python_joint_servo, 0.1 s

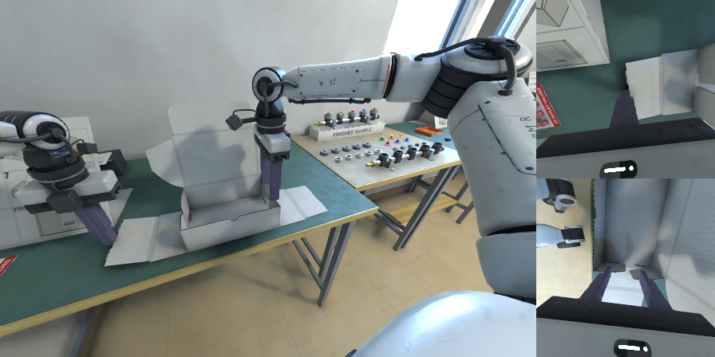R joints 129 43 -123 92 -63 85 -37, 488 -264 88, 2 -1 -100, 97 -24 2, 65. L joints 114 12 -124 60 -56 80 26, 579 130 34, 0 2 -100, -20 -98 -2, 0. Torso joints 195. Base. Head -32 33. Camera 143 -45 385, 71 -44 -55, -53 -85 0
right.servo_j([2.249, 0.749, -2.150, 1.599, -1.108, 1.483, -0.644])
right.gripper.move(0.065)
left.servo_j([1.990, 0.216, -2.163, 1.050, -0.976, 1.398, 0.450])
left.gripper.move(0.000)
torso.move(0.195)
base.move(0.000, 0.000, 0.000)
head.move(-0.554, 0.581)

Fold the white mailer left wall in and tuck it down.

right.servo_j([2.221, 0.750, -2.159, 1.593, -1.108, 1.465, -0.658])
right.gripper.move(0.066)
left.servo_j([2.004, 0.192, -2.141, 1.016, -0.955, 1.434, 0.447])
left.gripper.move(0.001)
torso.move(0.194)
